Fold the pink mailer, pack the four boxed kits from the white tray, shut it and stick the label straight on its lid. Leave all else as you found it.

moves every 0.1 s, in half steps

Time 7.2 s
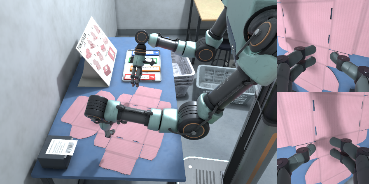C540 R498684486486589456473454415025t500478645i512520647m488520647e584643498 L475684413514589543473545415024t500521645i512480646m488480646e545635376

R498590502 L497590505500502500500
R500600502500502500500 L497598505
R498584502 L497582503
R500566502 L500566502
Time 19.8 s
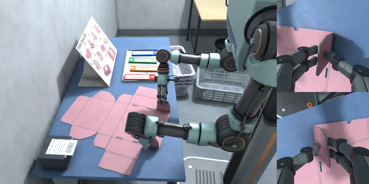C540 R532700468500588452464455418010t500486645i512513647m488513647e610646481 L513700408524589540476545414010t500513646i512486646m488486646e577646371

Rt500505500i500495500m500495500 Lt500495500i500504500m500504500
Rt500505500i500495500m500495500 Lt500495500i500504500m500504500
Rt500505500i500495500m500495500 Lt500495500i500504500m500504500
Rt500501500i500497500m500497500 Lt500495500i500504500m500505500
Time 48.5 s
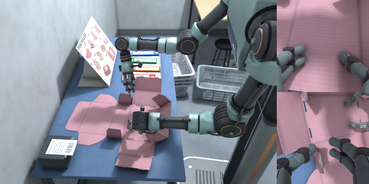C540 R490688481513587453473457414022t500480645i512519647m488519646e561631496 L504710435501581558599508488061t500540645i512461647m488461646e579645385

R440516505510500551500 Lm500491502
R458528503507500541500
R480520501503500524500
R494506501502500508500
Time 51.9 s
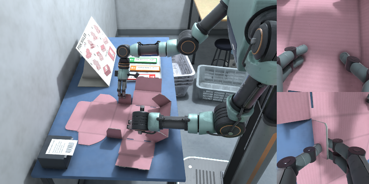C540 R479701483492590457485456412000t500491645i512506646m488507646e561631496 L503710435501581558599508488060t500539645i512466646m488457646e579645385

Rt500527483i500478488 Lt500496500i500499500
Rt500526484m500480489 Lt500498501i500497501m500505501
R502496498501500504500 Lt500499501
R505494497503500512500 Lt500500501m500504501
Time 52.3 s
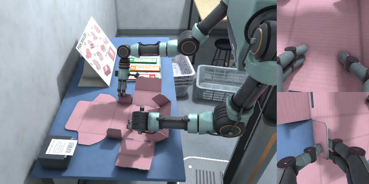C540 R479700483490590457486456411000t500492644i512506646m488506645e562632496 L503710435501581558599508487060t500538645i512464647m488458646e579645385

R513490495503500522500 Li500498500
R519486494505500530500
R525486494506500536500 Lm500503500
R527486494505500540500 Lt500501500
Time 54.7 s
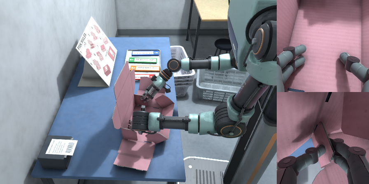C540 R507702477432565467514467406000t500497641i512509648m488509646e622645483 L505708434503581558599507485061t500539645i512462647m488460647e579646384

L502436483512508499500t500501501i500499500m500502500
L504428474518506498500
Rt500515493m500474486 L508426463530506497500m500501500
L516432453543510500500
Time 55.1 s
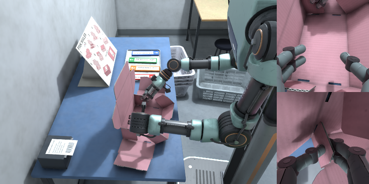C540 R507702477432565467514467407000t500497641i512509647m488509646e623645483 L506693428507570571598510481062t500540646i512462647m488461647e580646375

L529444446554514502500
Rt500515494i500470481 L537458445558516503500
L540482450559518505500
L541504456557518508500
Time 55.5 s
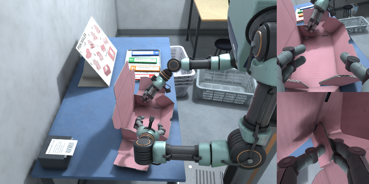C540 R507702477432565467514468406000t500496641i512509648m488508646e623645483 L514685417515536592594522476062t500540646i512462647m488461647e582644355

L529524467547514508500
L514534480534510507500
L503526493519508504500
Rt500514494i500469479m500474485 L494514501
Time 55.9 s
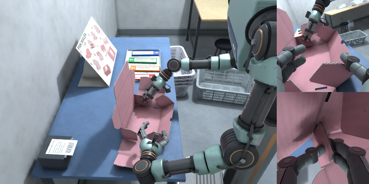C540 R507702477432565467514467406000t500497641i512509648m488508646e623645483 L517690413521516596592531475062t500540646i512462647m488461647e576644354

L479502507
L465494510
L458494512
Rt500513495 L456498512
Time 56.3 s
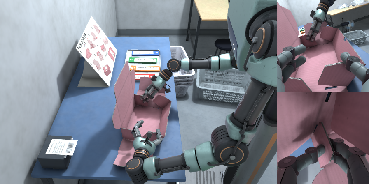C540 R507702477432565467514468406000t500496641i512509647m488508646e623645483 L510690415521516596592531475063t500541646i512462647m488461647e569643357

L456502512t500499499
L455508510
L457514510t500498499
L459518511498498498500
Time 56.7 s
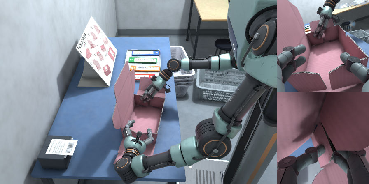C540 R507702477432565467514468406000t500496641i512509647m488508646e623645483 L501691418521516596592531475062t500540645i512462647m488461647e557640361

Rt500512496i500468478 L479518507495498487500
L498518500492500473500
L506518499491500471500t500500501
L504518499493500477500
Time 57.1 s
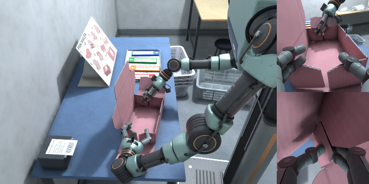C540 R507702477432565467514467406000t500496642i512508647m488508646e623645483 L500694418523517596596513474059t500538645i512462647m488461647e550637364

L504516499495500485500t500503501
L504516499496500493500
Lt500502500m500499500
hold
Rt500510497i500473483m500478489
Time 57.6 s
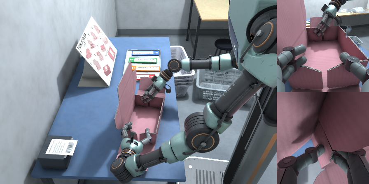C540 R508703477432565467514468406000t500496642i512508647m488508646e623645483 L500694418524517596596511474060t500540646i512462647m488463646e548636365

R496510499t500504499i500489495m500491497 Lm500498500
R496508499t500499500i500501500m500501500 Lt500502500
R494506499t500498500i500502500m500502500 Lm500497500
R494502501t500496500i500502499m500503499
R496498501t500495500i500503499m500503499 Lm500496500
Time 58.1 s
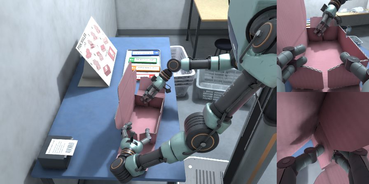C540 R507703477433566467513467406001t500494642i512512648m488511647e622645483 L500694418524517596596511474060t500540645i512462647m488463646e548636364

R498494500t500485502i500512498m500511499 Lm500495501
R500470500497500497500t500481503i500514499m500513501
R502442502494500491500t500486503m500511501 Lm500494501
R505426503487498478500i500505500
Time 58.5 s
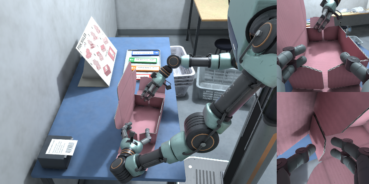C540 R508696477435568466513465407030t500476645i512524647m488523647e623645483 L500694418524517596596511474061t500540645i512462647m488462647e548636364

R507424505478496466500t500498501
R512424508469496454500 Lm500495500
R517424511461496443500t500499500
R521426510457494438500 Lm500494500
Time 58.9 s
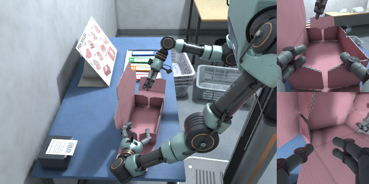C540 R512679478459575449500444417034t500474646i512525647m488525647e613646496 L500694418524517596596511474061t500540645i512462647m488462647e548636364

R522428514458494440500
R523456546463494461500
R523488583466496487500
R523514599471498500500
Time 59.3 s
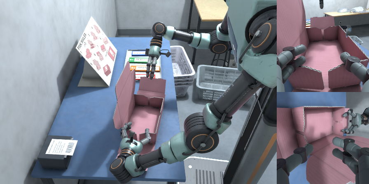C540 R517669487482567428485426435034t500474645i512525647m488525647e606641520 L499694418524517596596512474062t500541645i512462647m488461647e548636364

R523530599474500504500
R519546586477500505500
R518564578479500507500
R510574555483500506500 L505516495m500497501
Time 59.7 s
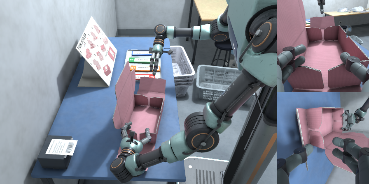C540 R522679506480552417488415450034t500474645i512525647m488525647e609634533 L500694418524517596596511474063t500540645i512462647m488460646e548636364

R506584538484500504500
R500584510486500503500 Lm500498501
R495580487488500503500 Lm500498500
R492566463490500502500 Lm500498500
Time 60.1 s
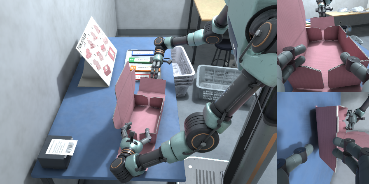C540 R523696510478541411491409460035t500474645i512526647m488525647e598636528 L500694418524517596596512474063t500541645i512462647m488460647e548636364

R488546447494500499500 Lm500499500
R485530436496500499500 Lt500500501
R482518430498500500500i500496500
R483512436500502500500i500491499
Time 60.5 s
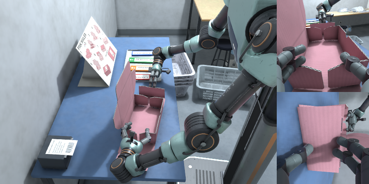C540 R520702498478535409492406466038t500474645i512532648m488525647e592639521 L500694418524517596596511474062t500540646i512462647m488461647e548636364

R486504446i500489498 Lt500501500m500498500
R491488459502500500500i500494498m500499500
R492474465502500500500t500503500i500493498m500497499
R492468467504500499500t500508499i500495499m500495499 Lm500501500
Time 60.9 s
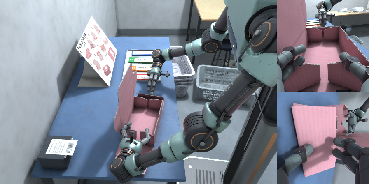C540 R518700490478537410492407464033t500475645i512526646m488524647e596641517 L499694418524517596596511474062t500539646i512462647m488459647e548636364

R492468467503500497500t500499501i500499500m500501500 Lt500502500
R495480479 Lm500502500
R498492492500500500500t500493502
Rt500494501
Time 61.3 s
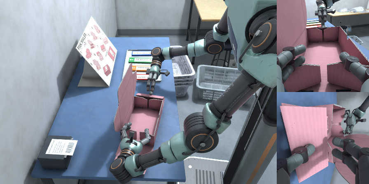C540 R517696486478539411491408462031t500476645i512524646m488524646e599642515 L499694418524517596596511474061t500539646i512462647m488460647e548636364

R500500498t500494501 Lt500503499m500502499
hold
Rt500496501 Lm500502500
Lt500503500
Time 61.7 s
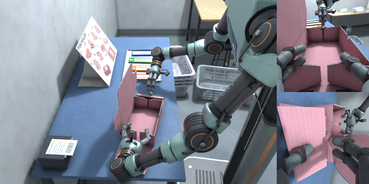C540 R517696486478539411491408462035t500473645i512525646m488525646e599642515 L499694418524517596596510474061t500540645i512462647m488461646e548636364

hold
Rt500498501 Lm500502500
R501498506 L509512496
R506494527504500499500 L508512490
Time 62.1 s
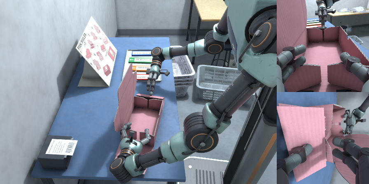C540 R517696486478539411491408462036t500472646i512525646m488525646e599642515 L499694418524517596596510474062t500540645i512462647m488461646e548636364

R511492549510502498500t500499500 L505514485
R514492560512502497500t500501500 L504514483t500503501
R512494555512502497500 L506514482m500500501
R507496531t500502499 Lm500499501
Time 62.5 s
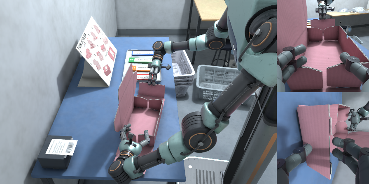C540 R520695498478546414489411455036t500472646i512525646m488525646e602640522 L498694416524517596596510474060t500539645i512462647m488463646e546635363

hold
L509514494t500504500m500498500
hold
Lm500497500
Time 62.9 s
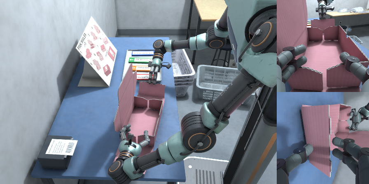C540 R520695499478547415488412455034t500473645i512525646m488525646e603639523 L498694415524517596596510474060t500540646i512462647m488463647e546635363

hold
hold
R500498498 Lt500505500m500497500
hold
Lm500496500
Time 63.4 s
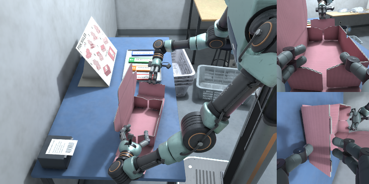C540 R520694499478547414489412455034t500473645i512525646m488525646e603639523 L498694415524517596596510474061t500540645i512462647m488462647e546635363

hold
Rt500501500i500499500m500499500
R502492508502500500500t500504500i500496500m500495500
R505482521504500499500
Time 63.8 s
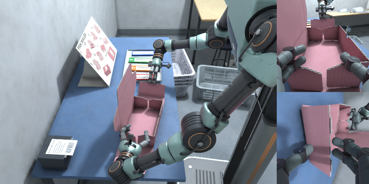C540 R520694500478547415488412454032t500475645i512524646m488523646e603639524 L498694415524517596596510474062t500540645i512462647m488461646e546635363

R510492535506500499500t500504500i500496500
R511510541508500498500t500501500i500499500m500499500 Lm500497501
R506534527507498496500t500507498i500495499m500495499
R502554508507498496500t500500501i500501500m500499500
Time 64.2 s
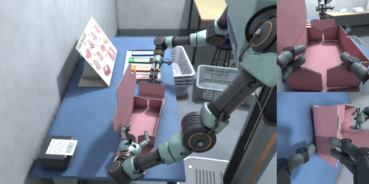C540 R522696507479552417487414450024t500479645i512520646m488520646e603637527 L498694415524517596596510474062t500540645i512462647m488460647e546635363

R497556488506500499500t500506499i500496499m500495499 Lm500498500
R495544477t500499501i500501501m500500501
R491528469i500500501m500501501
R491512469
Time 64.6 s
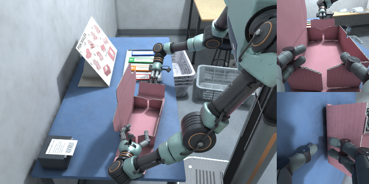C540 R521706504479553418487415448020t500481645i512519646m488517647e598639522 L498694415524517596596510474062t500541645i512462647m488460647e546635363

R491494471496500501500 Lm500498500
R494476473490500502500m500501500
R494468473484500504500
R493468471482500504500
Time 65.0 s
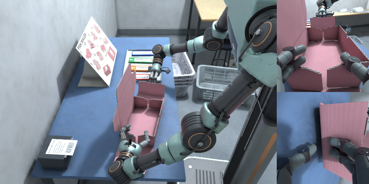C540 R520702498478548415488412454022t500480645i512519647m488519647e599640520 L498694415524517596596510474062t500541645i512462647m488460647e546635363

R491470469482500504500 Lt500503501m500499500
R491472467484500504500
R490474463490500502500
R492476463
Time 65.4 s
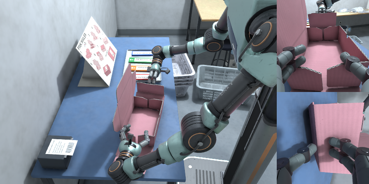C540 R518696491477538410490407463022t500480645i512519647m488518647e599641518 L498694415524517596596510474062t500540646i512462647m488461647e546635363

R494484475
R497492488498500500500 Lt500503500
R499498496m500501500 L509514496
hold
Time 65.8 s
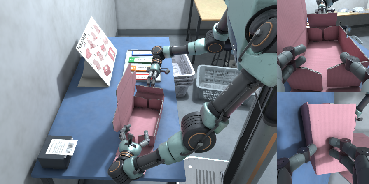C540 R517694488477537410491407464022t500480645i512519647m488519647e600642516 L498694415524517596596510474062t500540646i512462647m488461647e546635363

hold
R500506498t500496500i500504500m500504500
R500510498t500493500i500506500m500506500 Lt500504499m500499500
R499514494t500492500i500506500
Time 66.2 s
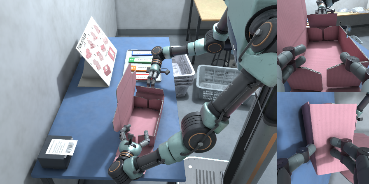C540 R517695488477537410491407464028t500477645i512522647m488522647e599642516 L498694415524517596596510474062t500540646i512462647m488461647e546635363

R498514490498500502500t500495500i500505500m500504500
R496510484t500499500i500504500 Lm500499500
R496506480502500500500t500501500
R495496477505500497500i500499500m500501500
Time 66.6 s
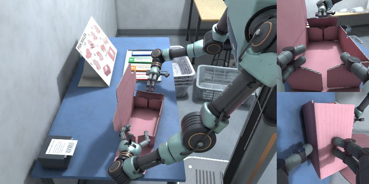C540 R516697485477536410491407465037t500473645i512527647m488526647e598642514 L498694415524517596596510474062t500540645i512462647m488461646e546635363

R495490477506500499500
R496490484
Lt500503501
Rt500501500m500499500
